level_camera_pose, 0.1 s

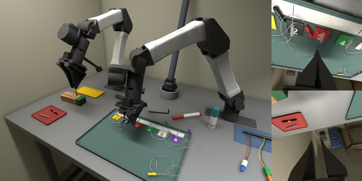R -264 283 599, -32 78 -53, 86 -1 -52, 19. L -9 387 482, -14 95 -27, 90 0 -44, 0. Camera 422, 0 46 89, 100 1 0
R434571400468578447586499448019 L498597370486595473590500456000

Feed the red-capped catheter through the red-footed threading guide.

R434571400468578447585499448019 L497596370487596475589501454000
